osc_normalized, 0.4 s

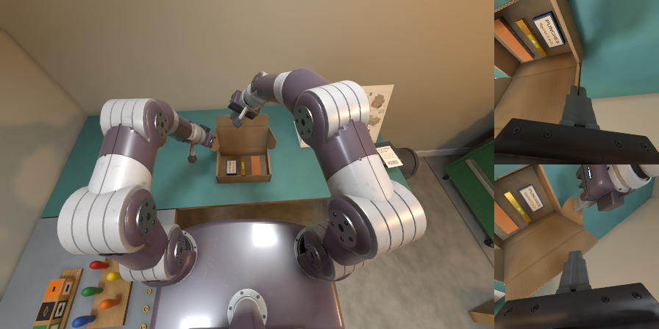R 536 34 1092, 36 43 -83, 13 86 50, 0. L 522 141 955, 47 -22 -86, 46 89 2, 2. Base. Head -2 60. Camera 8 -1 1625, 50 -1 -86, -3 -100 0

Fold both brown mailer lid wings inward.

[0.318, 0.120, -0.136, 0.000, 0.000, 0.000, 1.00, 0.003, -0.001, -0.003, 0.000, 0.000, 0.000, 1.00, 0.000, 0.000, 0.000, 0.000, 0.000]
